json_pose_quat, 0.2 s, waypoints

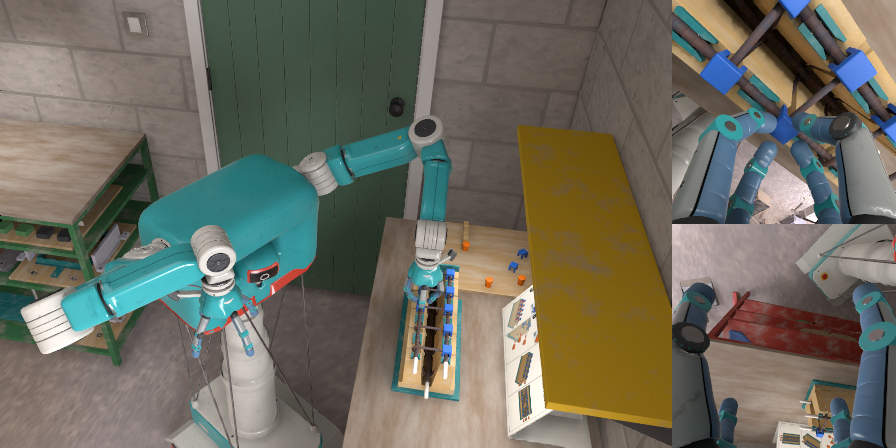R 322 -267 369, 0 1 -100, 0 100 1, 126, tips 0 -73 123, 72 0 123, 0 72 123, -72 0 123. L 442 253 163, 1 0 -100, 83 56 1, 22, tips 0 18 123, 17 0 123, 0 -18 123, -17 0 124. Base. Camera 1027 -716 1287, -53 58 -62, 73 69 1
{"right": {"position": [0.322, -0.267, 0.369], "rotation": [0.002, 0.000, -1.000, -0.005], "gripper": 0.126, "thumb": [0.000, -0.073, 0.123], "index": [0.072, 0.000, 0.123], "middle": [0.000, 0.072, 0.123], "ring": [-0.072, 0.000, 0.123]}, "left": {"position": [0.442, 0.253, 0.163], "rotation": [0.003, 0.471, 0.882, 0.001], "gripper": 0.022, "thumb": [0.000, 0.018, 0.123], "index": [0.017, 0.000, 0.123], "middle": [0.000, -0.018, 0.123], "ring": [-0.017, 0.000, 0.124]}, "base": [0.000, 0.000, 0.000]}

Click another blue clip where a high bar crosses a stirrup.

{"right": {"position": [0.322, -0.266, 0.369]}, "left": {"position": [0.442, 0.252, 0.163], "gripper": 0.014, "thumb": [0.000, 0.013, 0.123], "index": [0.013, 0.000, 0.123], "middle": [0.000, -0.013, 0.123], "ring": [-0.013, 0.000, 0.123]}, "base": [0.000, 0.000, -0.001]}
